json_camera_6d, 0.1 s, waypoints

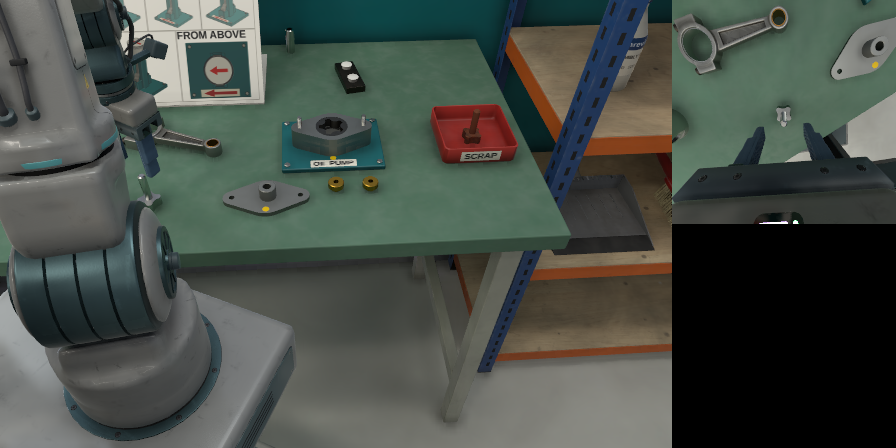R -301 -95 818, 0 69 73, 87 36 -33, 55. Base. Camera 625, 0 -69 -73
{"arm": {"position": [-0.301, -0.095, 0.818], "rotation": [0.486, -0.635, 0.600, 0.874, 0.356, -0.331], "gripper": 0.055}, "base": [0.000, 0.000, 0.000]}

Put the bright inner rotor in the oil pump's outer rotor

{"arm": {"position": [-0.301, -0.090, 0.824], "rotation": [0.479, -0.634, 0.607, 0.878, 0.354, -0.324], "gripper": 0.038}, "base": [0.000, 0.000, -0.001]}
